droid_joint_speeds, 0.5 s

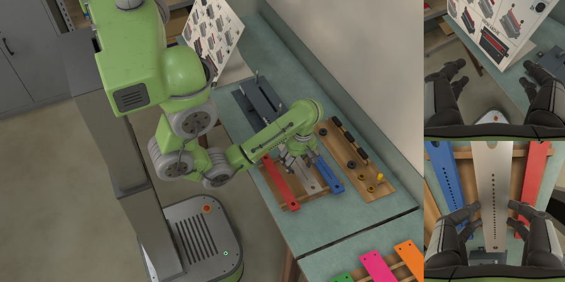R joints 0 -25 53 88 110 160 -70, 411 -197 915, 0 0 -100, -100 0 0, 44, tips 18 -30 146, 18 30 146, -18 30 146, -18 -30 146. L joints -44 -63 18 140 88 118 -41, 254 305 956, 50 61 -61, 77 -64 0, 101, tips 18 59 146, 18 -58 147, -18 -58 146, -18 59 147. Torso joints 758. Base. Camera -43 -822 1999, 16 60 -78, 93 -36 -8

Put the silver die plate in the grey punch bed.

[-0.55, -0.01, 0.67, -0.63, -0.12, 0.13, 0.43, 0.77, 0.000, 0.000, 0.000, 0.000, 0.000, 0.000, 0.000, 0.000, 0.000, 0.000, 0.000, 0.000, 0.00, 0.00, 0.00, 0.00, 0.00, 0.00, 0.00, 0.20, 0.000, 0.000, 0.000, 0.000, 0.000, 0.000, 0.000, 0.000, 0.000, 0.000, 0.000, 0.000, 0.000, 0.000, 0.000, 0.000]
